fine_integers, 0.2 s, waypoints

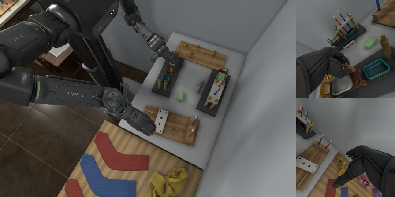R 470 -321 336, 0 0 -100, 100 0 0, 81, tips 13 -10 103, 18 89 104, 3 90 105, -11 90 102, -24 88 86. L 415 103 117, 2 2 -100, -98 -18 -2, 9, tips 13 -28 104, 20 -49 105, 5 -49 105, -8 -36 47, -18 -35 43. Base. Camera 613 -443 978, -25 32 -92, 88 46 -8
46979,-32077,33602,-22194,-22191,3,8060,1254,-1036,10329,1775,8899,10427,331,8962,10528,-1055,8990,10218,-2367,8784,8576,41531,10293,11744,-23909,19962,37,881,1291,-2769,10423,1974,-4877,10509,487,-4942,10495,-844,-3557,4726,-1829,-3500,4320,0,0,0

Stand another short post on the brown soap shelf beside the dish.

46981,-32053,33612,-22205,-22201,1,8060,1252,-1034,10330,1776,8898,10428,330,8961,10529,-1056,8989,10218,-2368,8783,8577,41489,10346,11724,-23911,19961,33,980,1290,-2665,10423,1975,-4988,10511,486,-5047,10491,-880,-3559,4727,-1762,-3372,4323,-78,57,2
